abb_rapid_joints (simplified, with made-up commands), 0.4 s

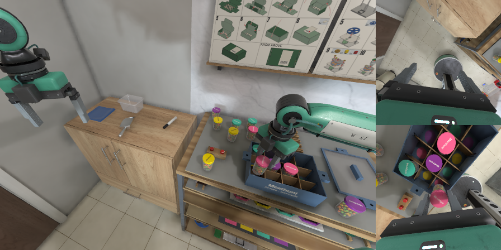R joints 88 73 -83 130 -88 94 -50, 428 -330 147, 0 0 -100, -96 -29 0, 45. L joints 129 55 -106 110 116 -98 53, 501 284 333, 0 0 -100, 0 -100 0, 110. Torso joints 626. Base. Camera 139 -12 577, 76 -10 -64, -14 -99 0
T_ROB_R: MoveAbsJ [87.5,73.1,-83.5,129.9,-88.2,93.7,-50.0], v10, fine, tool0;
T_ROB_R: g_MoveTo 45.5;
T_ROB_L: MoveAbsJ [128.8,55.1,-106.4,109.8,115.7,-97.7,53.3], v10, fine, tool0;
T_ROB_L: g_MoveTo 110.0;
Set_torso [625.6];
Set_base [0.0,0.0,0.0];

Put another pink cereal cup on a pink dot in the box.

T_ROB_R: MoveAbsJ [81.9,73.0,-86.1,129.6,-94.7,88.5,-50.3], v150, fine, tool0;
T_ROB_R: g_MoveTo 42.8;
